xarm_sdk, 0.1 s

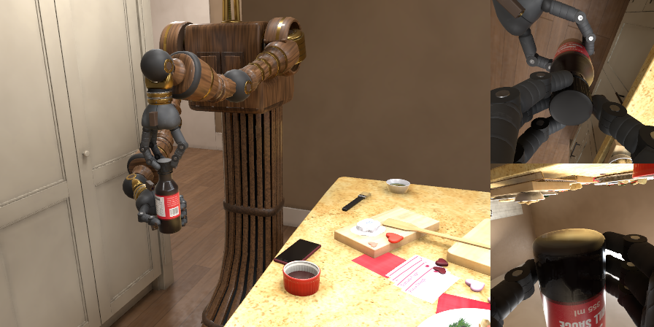R 740 136 137, 51 85 -10, -86 52 1, 52, tips 0 -36 144, 23 34 146, 0 33 146, -23 33 146. L 744 140 293, 1 -1 -100, -21 98 -1, 32, tips 0 24 145, 23 -9 146, 0 -25 146, -23 -10 146. Camera 1603 758 597, -87 -40 -29, -41 91 -3
right.set_servo_cartesian([740.0, 136.0, 137.4, 174.9, 84.5, -126.3])
right.set_gripper_position(348)
right.move_thumb(0.0, -36.2, 144.5)
right.move_index(23.0, 33.7, 145.9)
right.move_middle(0.0, 33.2, 146.2)
right.move_ring(-23.0, 32.8, 145.8)
left.set_servo_cartesian([743.6, 139.6, 292.8, -179.6, 0.3, -168.1])
left.set_gripper_position(214)
left.move_thumb(0.0, 24.2, 144.6)
left.move_index(23.0, -8.8, 145.7)
left.move_middle(0.0, -25.4, 145.9)
left.move_ring(-23.0, -10.4, 146.1)

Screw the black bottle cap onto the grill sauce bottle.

right.set_servo_cartesian([739.5, 136.0, 138.5, 176.6, 84.6, -124.5])
right.set_gripper_position(249)
right.move_thumb(0.0, -12.0, 138.4)
right.move_index(23.0, 19.0, 142.7)
right.move_middle(0.0, 18.4, 142.7)
right.move_ring(-23.0, 19.0, 142.5)
left.set_servo_cartesian([743.9, 140.5, 292.2, -179.6, 0.2, -186.1])
left.set_gripper_position(117)
left.move_thumb(0.0, 1.6, 135.1)
left.move_index(23.0, -0.4, 142.2)
left.move_middle(0.0, -11.2, 141.8)
left.move_ring(-23.0, 0.9, 142.1)
